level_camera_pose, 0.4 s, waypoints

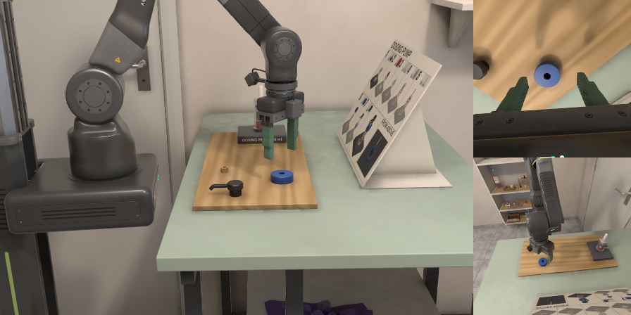R 83 394 1255, -2 100 1, 66 0 75, 72. Camera 475, -1 31 95, 100 3 0
R521598564498600501566500575072

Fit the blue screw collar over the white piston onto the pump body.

R521606560500600500564500577072
